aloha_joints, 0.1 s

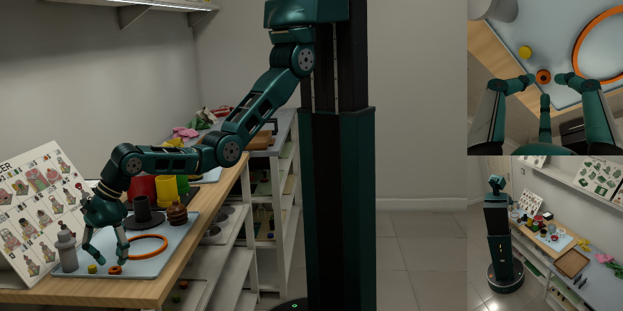R joints 6 48 57 -13 -68 -160, 677 -90 827, -1 0 -100, -90 43 1, 38, tips 0 -28 153, 23 14 152, -24 14 152. Torso joints 594. Base. Camera 1110 858 1320, -64 -72 -26, -72 68 -9
[0.113, 0.833, 0.999, -0.228, -1.179, -2.795, 0.26, 0.000, -0.028, 0.153, 0.023, 0.014, 0.152, -0.024, 0.014, 0.152, 0.594, 0.000, 0.000, 0.000]

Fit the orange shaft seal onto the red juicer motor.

[0.112, 0.835, 0.987, -0.228, -1.157, -2.789, 0.26, 0.000, -0.027, 0.153, 0.023, 0.014, 0.152, -0.023, 0.014, 0.152, 0.594, 0.000, 0.000, 0.000]
